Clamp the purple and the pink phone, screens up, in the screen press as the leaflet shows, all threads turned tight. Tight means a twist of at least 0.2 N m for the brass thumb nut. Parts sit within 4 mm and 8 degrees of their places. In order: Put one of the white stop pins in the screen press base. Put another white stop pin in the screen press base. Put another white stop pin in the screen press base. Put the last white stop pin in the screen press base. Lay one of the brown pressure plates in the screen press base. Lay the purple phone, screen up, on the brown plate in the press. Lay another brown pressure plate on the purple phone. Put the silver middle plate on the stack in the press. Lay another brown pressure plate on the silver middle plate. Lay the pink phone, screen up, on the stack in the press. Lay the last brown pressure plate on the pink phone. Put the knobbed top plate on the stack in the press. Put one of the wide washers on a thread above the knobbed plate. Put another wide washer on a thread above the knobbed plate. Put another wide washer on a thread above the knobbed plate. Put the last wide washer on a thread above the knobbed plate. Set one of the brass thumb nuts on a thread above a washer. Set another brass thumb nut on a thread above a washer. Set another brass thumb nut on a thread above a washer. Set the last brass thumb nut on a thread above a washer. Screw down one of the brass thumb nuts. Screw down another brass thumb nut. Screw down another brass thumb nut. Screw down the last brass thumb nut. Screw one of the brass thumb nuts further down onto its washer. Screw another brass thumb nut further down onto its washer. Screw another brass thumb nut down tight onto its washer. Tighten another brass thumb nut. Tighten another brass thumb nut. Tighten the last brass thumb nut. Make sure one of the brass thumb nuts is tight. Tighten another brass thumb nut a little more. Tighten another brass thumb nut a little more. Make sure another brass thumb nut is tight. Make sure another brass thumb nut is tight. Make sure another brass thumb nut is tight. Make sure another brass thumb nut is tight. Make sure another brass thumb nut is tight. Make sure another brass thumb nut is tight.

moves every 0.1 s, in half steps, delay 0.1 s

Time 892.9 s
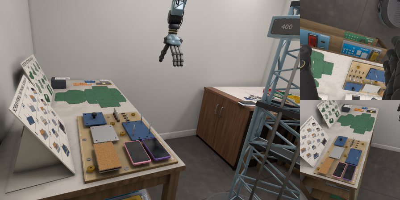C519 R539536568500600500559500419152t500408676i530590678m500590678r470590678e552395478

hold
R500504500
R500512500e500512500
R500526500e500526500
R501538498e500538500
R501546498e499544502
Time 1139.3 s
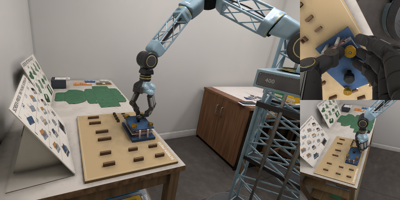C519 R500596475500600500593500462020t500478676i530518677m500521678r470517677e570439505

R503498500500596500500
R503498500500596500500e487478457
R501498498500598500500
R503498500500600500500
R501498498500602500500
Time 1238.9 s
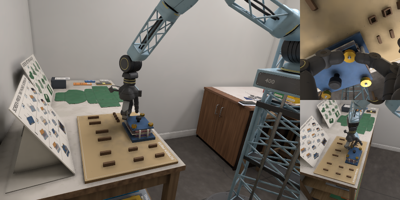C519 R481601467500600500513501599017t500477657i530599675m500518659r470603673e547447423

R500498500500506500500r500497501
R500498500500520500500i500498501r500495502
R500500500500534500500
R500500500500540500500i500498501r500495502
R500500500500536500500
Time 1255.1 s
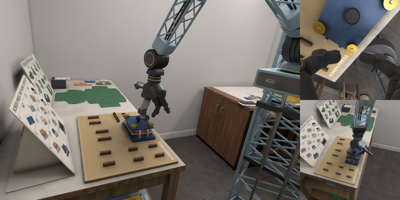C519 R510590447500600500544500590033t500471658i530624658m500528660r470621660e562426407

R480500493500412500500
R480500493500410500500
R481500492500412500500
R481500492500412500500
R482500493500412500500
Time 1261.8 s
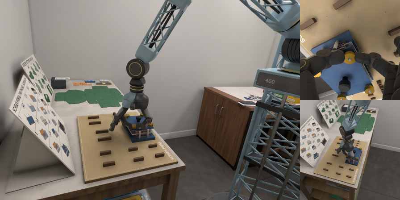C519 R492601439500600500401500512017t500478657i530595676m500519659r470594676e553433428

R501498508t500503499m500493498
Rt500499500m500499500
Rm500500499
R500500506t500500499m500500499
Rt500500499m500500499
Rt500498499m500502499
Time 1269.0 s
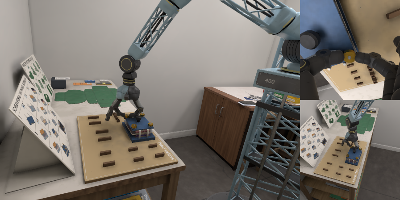C519 R481601467500600500400500504019t500477658i530594676m500519660r470594676e549440447

Rm500500499
Rt500499499m500500499
R502498501m500500499
Rt500498499i500504498m500503499r500504498
Rt500494500i500513494m500507499r500512494
Rt500494500i500520489m500508499r500516491
Rt500497500i500519488m500505500r500521488
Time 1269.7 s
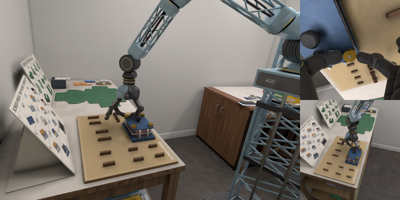C519 R481600467500600500400500505031t500471657i530606671m500526659r470604671e549439447

R501488498i500515490m500501501r500515491
R501470498i500512491r500511492
R512460505500508500500t500501501r500507494
R529462512500520500500i500504496r500506495
R545476518500532500500i500502498
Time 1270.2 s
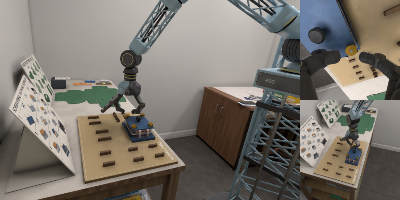C519 R484593468500600500401500511033t500470658i530623658m500527660r470622659e552433446

R554494523500538500500r500502498
R560508525498542499500
R560512525498544499500
R550512522501536498500
R534512513501522498500
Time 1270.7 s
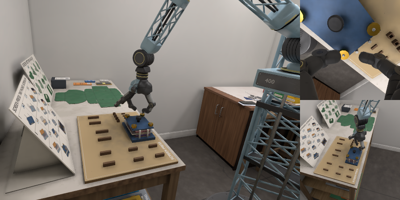C519 R498594474500600500412500547033t500471658i530625657m500527660r470624657e556428447

R516508503500510500500
R506502502500504500500
hold
hold
R500514500
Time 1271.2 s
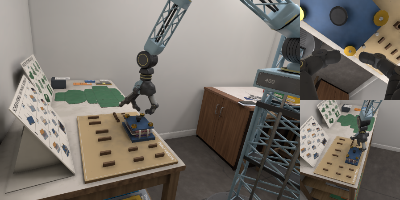C519 R501595475500600500414500551033t500471658i530625657m500527660r470624657e556428447

R500526503498502499500
R502528501
R500520500500500500500
R500510497
hold
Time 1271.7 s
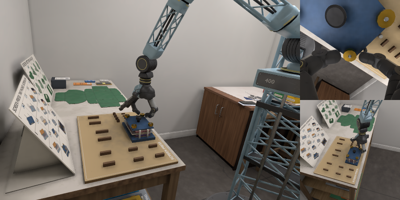C519 R501601475501600500414501551033t500471658i530625657m500527660r470624657e553432448

R500500500
hold
Rt500502500m500498500
R500500500t500505500m500494500
Rt500508500m500491500
Rt500511500m500489500
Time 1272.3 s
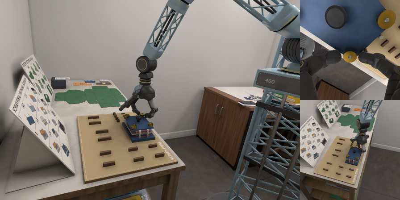C519 R501601475500600500414500551027t500473658i530625657m500524660r470624657e553432448

Rt500510500m500495500
Rt500501497i500497502m500492495r500498502
Rt500506494i500493506m500482489r500495505
Rt500511491i500493506m500475484r500493506
R500500500500502500500i500492506m500477486r500492506
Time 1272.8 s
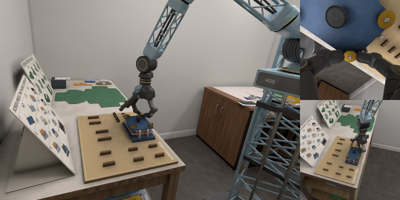C519 R500601475500600500414500551019t500477658i530620660m500519660r470622659e553432449

R501498498500506500500t500514493i500492506m500476487r500492506
R501498498500512500500i500492506r500492506
R501498498500520500500i500492505r500492505
R503498500500528500500i500492505r500492505
R502498501500530500500i500492505r500492505
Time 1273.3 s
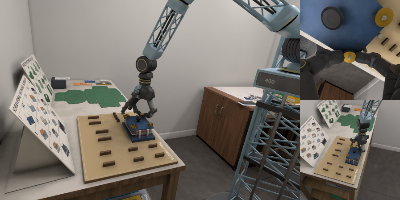C519 R501601475500600500420500560018t500477657i530608669m500519660r470609669e553432447

R500498500500528500500i500492505r500492505
R501498498500518500500i500492504m500476486r500492505
hold
hold
Ri500497501
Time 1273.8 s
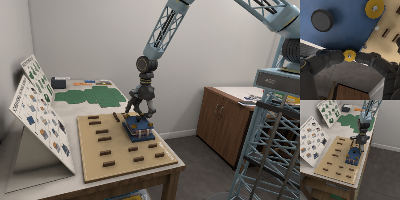C519 R501601476500600499431501572017t500477657i530597675m500518659r470599675e553433445

R497498497500504500500
R497498495500516500500
R495498493500528500500
R495498493501534498500
R492498494501534498500
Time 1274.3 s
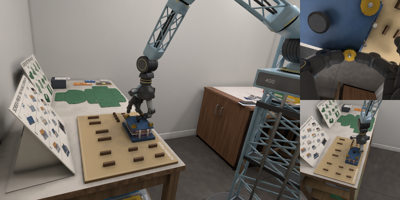C519 R501601476500600499442501582017t500478657i530595676m500518659r470598675e552433443

R492498494502522501500
hold
hold
R491496495t500511494m500483491
Rt500504498m500493497
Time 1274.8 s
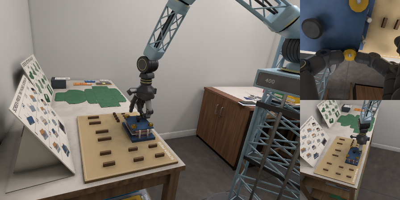C519 R502601476500600500453500588017t500478657i530595676m500518659r470598675e552433441

Rt500499500m500499500
R491494495m500500499
Rt500499500m500500499
hold
Rt500497499m500501499
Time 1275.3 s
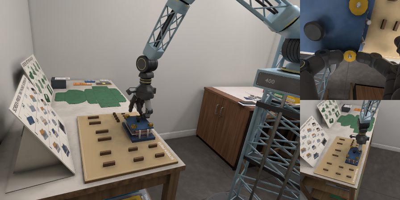C519 R501600475500600500453500588022t500476658i530595676m500521660r470598675e552433440

Rt500493499i500510495m500506499r500509495
Rt500492500i500519489m500507500r500515491
Rt500496500i500520488m500506500r500519487
R500486500t500500501i500518487m500502501r500517488
R501468498500502500500i500511492r500512491
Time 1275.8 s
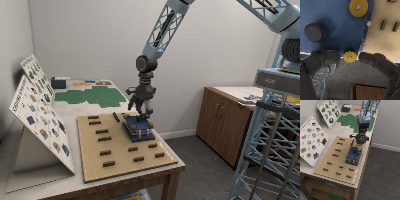C519 R500600475500600500453500588035t500469657i530613666m500528660r470614666e552433440

R506458487500514500500i500508494r500508494
R515460470498532499500i500505496
R519476456498550499500
R521494447501560498500r500501499
R525506440501570498500i500501499r500501499e506506416
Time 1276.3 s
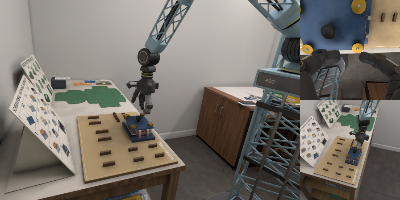C519 R503592469500600499474501597033t500470658i530624658m500527660r470624658e556427433

R528512430500578500500
R528512430500578500500
R525510437500572500500
R519510453500554500500
R515510470501534498500
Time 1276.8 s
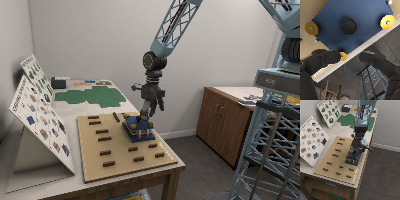C519 R510594452500600500541500591033t500470658i530624657m500527660r470625657e559428411

R506506487500516500500
R502502494500506500500
hold
hold
R500512500498500499500
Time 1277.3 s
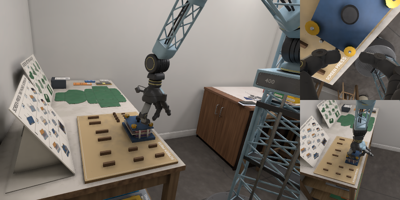C519 R512595448500600500556500583033t500470658i530624657m500527660r470625657e560429406

R502524501498502499500
R502528501500502500500
R500522500
R500510500
hold
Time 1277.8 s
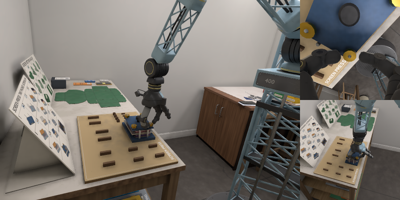C519 R512601448500600500557500582033t500470658i530624657m500527660r470625657e557433407

R500500500
hold
Rt500502500m500498500
Rt500505500m500495500
Rt500509500m500491500
Rt500511500m500489500
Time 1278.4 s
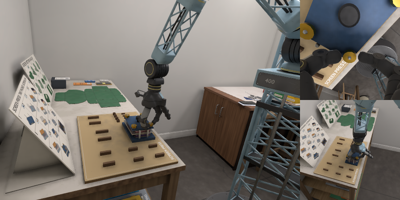C519 R512601448500600500557500582025t500474658i530624657m500523660r470625657e557433408

Rt500510500m500495500
Rt500499498i500500501m500496497
Rt500504495i500495504m500486492r500495504
Rt500509492i500493506m500477486r500493506
Rt500512492i500493506m500477486r500493506
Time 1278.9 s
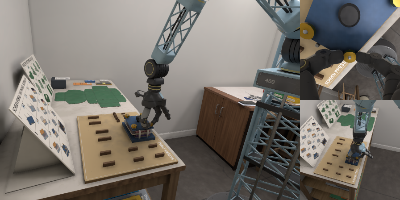C519 R512601448500600500557500582018t500477657i530621660m500518659r470621660e557433408

R500498500500506500500t500515493i500492506m500476487r500492506
R500498500500512500500i500492506r500492506
R500498500500520500500i500492506r500492506
R500498500500526500500i500492505r500492505
R500498500500528500500i500492505r500492505
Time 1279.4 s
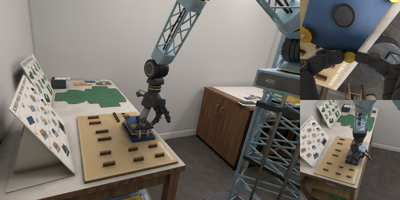C519 R512601448500600500566500575017t500477657i530611668m500518660r470611668e557434406

R500498500500528500500i500492505r500492505
R500498500500518500500t500514492i500492505r500492505
Ri500492504
hold
hold
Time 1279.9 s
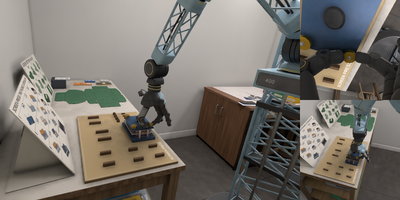C519 R512601448501600500576500565017t500477657i530598675m500518660r470599675e557435404

R501498498500516500500i500497501
R501498498500530500500
R500498500500534500500
R500500500500532500500
R500500500500522500500
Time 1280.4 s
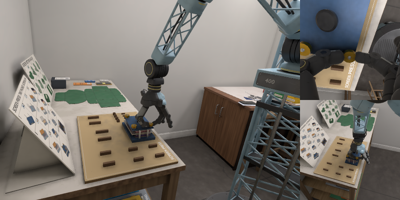C519 R512601448501600500588499547018t500477658i530595676m500519660r470599675e557437401

hold
hold
R503498497t500511495m500481490r500500499
Rt500504498m500493497r500500499
R501496498t500499500m500499500r500501500
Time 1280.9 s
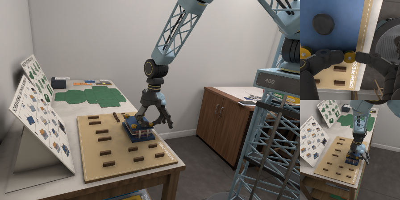C519 R512601448501600500590499544019t500477658i530595676m500519661r470598675e557437400

Rm500500499r500501500
Rt500499499m500500499
Rm500500499
R501500498t500497499m500502499
Rt500493501i500510495m500507499r500508495
Rt500493500i500519489m500507499r500515491
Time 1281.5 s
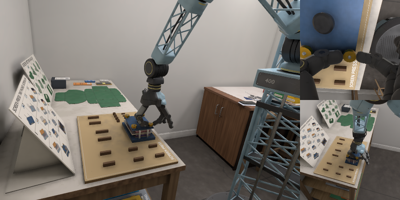C519 R512600448501600500590499543025t500474657i530595676m500522660r470599675e558436400

Rt500497501i500520488m500505500r500520487
R500486500t500501500i500519488m500501500r500514490
R500466500
R496454499499482502500i500509493r500505496
R491454495500456500500r500508493
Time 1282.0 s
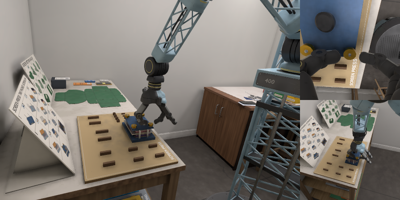C519 R512596448500600500590500544034t500470658i530620661m500528660r470617664e560432400

R485468495500436500500r500508493e511474512
R482486493500422500500r500505496e502484523
R481498492500414500500i500501499r500503497e496488536
R480500493500410500500r500501499
R479500490500408500500
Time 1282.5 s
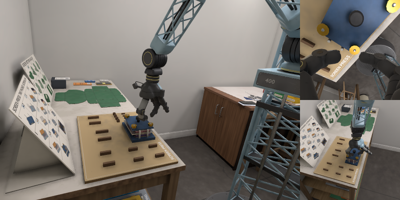C519 R508590446500600500549500587033t500471658i530624657m500527660r470624658e561427405

R479500490500408500500
R478500492500408500500
R480500493500408500500
R478500492500408500500
R479500490498410499500
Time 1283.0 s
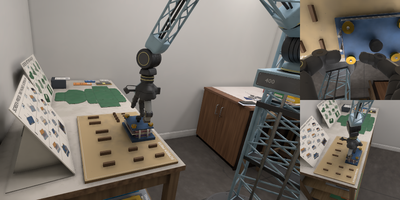C519 R502591444500600501457500590033t500471658i530625657m500527660r470625657e560425417

R478502492497410500500
R480506493499408502500
R480510493500408500500
R479512490500408500500
R481514492500412500500
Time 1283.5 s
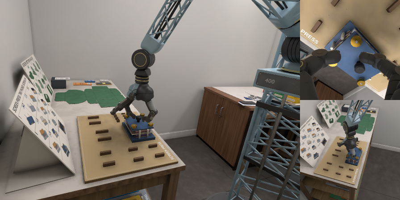C519 R496592442501600500403500526033t500471658i530625657m500527660r470625657e557426429

R482512493499418502500
R487510494497436500500
R490508497500458500500
R494506498500478500500
hold
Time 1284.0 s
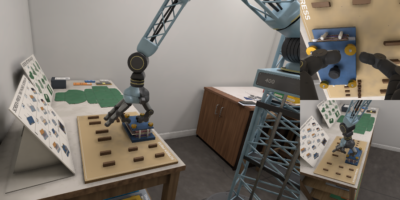C519 R492595440500600500405500469033t500471658i530625657m500527660r470625657e555428436

hold
R500502500500500500500
R501514498500498500500
R501524498500496500500
R500526500
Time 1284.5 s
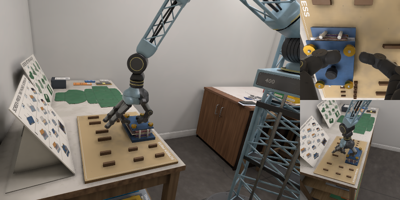C519 R492597440501600500407501464033t500471658i530625657m500527660r470625657e554431437

R498520499
R501512498
hold
hold
hold
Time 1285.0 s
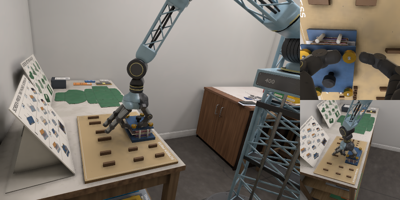C519 R492601440501600500407500463033t500471658i530625657m500527660r470625657e552433437

Rt500503500m500497500
Rt500507500m500493500
Rt500510500m500490500
Rt500510500m500489500
Rt500498499m500499499
Rt500502496i500496504m500491494r500497503
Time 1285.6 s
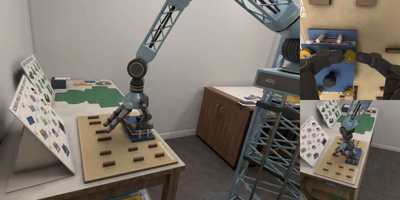C519 R492601440500600500407500463019t500477659i530625657m500520661r470625657e552433437

Rt500508493i500493506m500483488r500493506
Rt500513492i500493506m500479487r500493506
R500498500500504500500t500512494i500492506m500481489r500492506
R500496500500512500500t500514494i500492506m500479489r500492506
R500496500500520500500i500492506r500492506
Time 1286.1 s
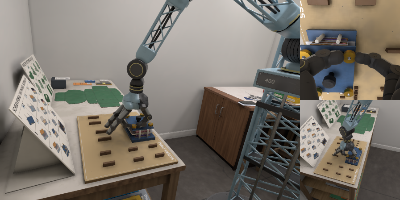C519 R492601440501600500406501467018t500477656i530615665m500518658r470615665e552433436

R500496500500530500500i500492505m500478489r500492505
R500498500500536500500t500514493i500492505r500492505
R500498500500536500500i500492505r500493504
R500498500500528500500i500492505r500492504
R500498500502516501500
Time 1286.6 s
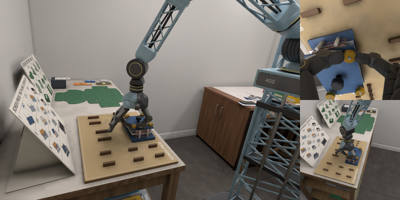C519 R492601440501600500400501493018t500477657i530604672m500518659r470605672e552433433

Rr500494503
R500500500i500499500r500494503
hold
hold
R500498500t500509496i500499500m500486493r500499500
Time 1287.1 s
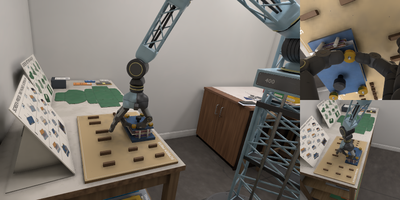C519 R492601440500600500400500496018t500477657i530599674m500518659r470596676e552433432

Rt500501499i500500501m500497499r500502499
R500496500t500499500m500500501
Rm500501500
Rt500500499i500499500
Rt500499500m500500499
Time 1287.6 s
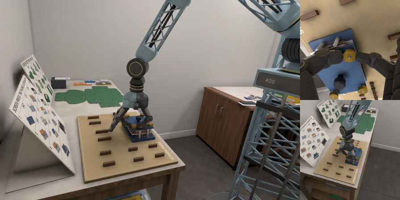C519 R492600440500600500400500497022t500475657i530600675m500520661r470597675e553433431

Rt500496500m500503499
R500500500t500493501i500512493m500507499r500513493
Rt500493500i500515490m500507499r500517490
R500498500t500497500i500515490m500504500r500516490
R500484500t500501500i500513491r500515489
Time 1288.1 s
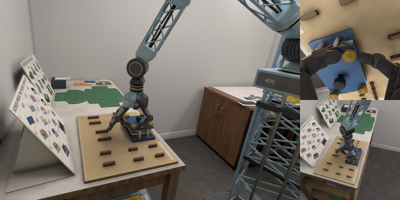C519 R492600440500600500400500497035t500469657i530612667m500527659r470612667e553433431

R502468501500498500500i500512491m500500501r500512491
R495456515500484500500i500509493r500509493
R488454529498466499500
R481468544498452499500i500502498r500501499
R479486556500440500500r500501499
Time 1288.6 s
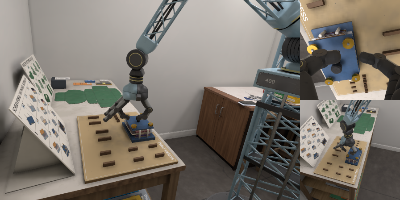C519 R490591445500600500403500475033t500471657i530624658m500527660r470623659e556427438

R475502563500430500500r500502498
R472510570500422500500i500503497
R470516569500424500500
R474520562500432500500r500503497
R482518545500450500500
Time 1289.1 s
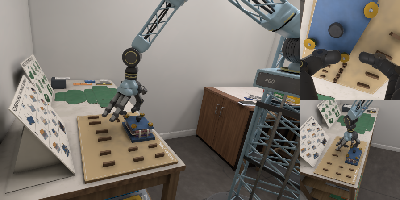C519 R482593463501600500440500420033t500471658i530622659m500527660r470622659e554433459

R489514528500468500500
R495506512499484502500
R500504503
hold
hold
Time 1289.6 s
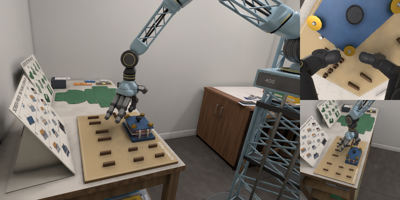C519 R481595466500600499454500411033t500471658i530622659m500527660r470622659e554436464

hold
R500500500500502500500
R500510500500506500500
R501522498502508501500
R501526498
R500522500500502500500
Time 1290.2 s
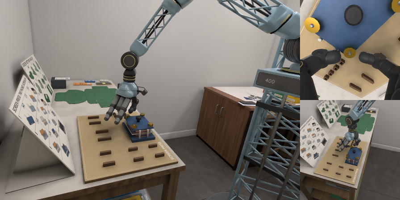C519 R481599466500600500450500413033t500471658i530622659m500527660r470622659e552438463

R500512500
hold
hold
hold
R500500500t500501500i500502498m500498500r500502498
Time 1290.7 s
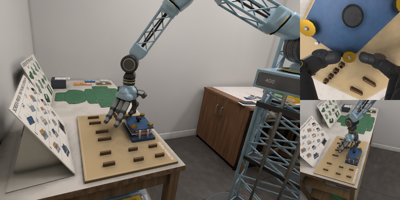C519 R481601466500600500449500414033t500471658i530622659m500527660r470622659e551439464

Rt500505500m500495500
Rt500508500m500491500
Rt500511500i500503497m500489500r500503497
Rt500506500m500495500
Rt500499499i500503497m500496498
Rt500504496i500500499m500487492r500500499
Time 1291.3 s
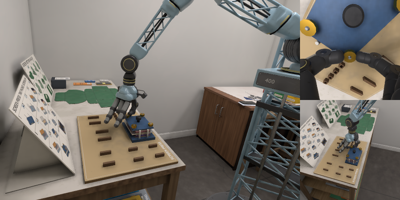C519 R481601467500600500449500414020t500477659i530621660m500520661r470621660e552439464

Rt500510492i500497503m500478486r500497503
Rt500513492i500494505m500477486r500494505
R500498500500508500500t500515493i500493505m500477487r500494505
R500498500500518500500i500493505r500493505
R500498500500528500500i500494504r500494504
